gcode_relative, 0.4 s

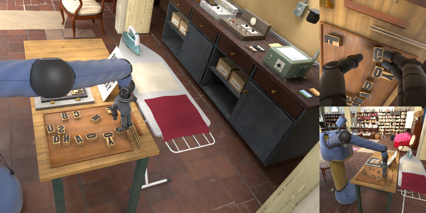R 849 -247 928, -3 10 -99, 28 -95 -10, 53, tips 0 -38 176, 15 37 178, -15 37 178. Base. Camera 507 -1172 1917, 40 65 -64, 91 -37 18

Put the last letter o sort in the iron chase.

G91 G1 X0.3 Y-0.5 Z-19.3 A0.0 B0.0 C0.0 S56.7
M100 (thumb) 0.0 -2.6 0.0
M100 (index) 0.0 1.8 0.0
M100 (middle) 0.0 1.8 0.0
